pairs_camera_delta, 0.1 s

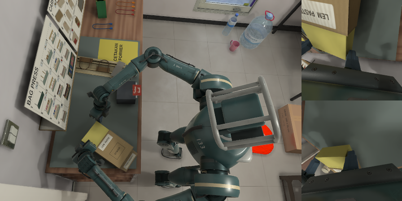R -273 107 1188, -21 66 72, 49 -57 66, 0. L -346 223 1130, -37 -22 90, -69 72 -11, 0. Base. Camera 1259, 12 -39 -91

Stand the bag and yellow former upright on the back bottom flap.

R: position x=+15 y=-5 z=-37 rotation rx=+4.3 ry=-7.7 rz=+3.9 | L: position x=+17 y=-11 z=-32 rotation rx=+6.0 ry=-6.6 rz=+4.5 | base forward=+0 left=+0 turn_left=+0.0
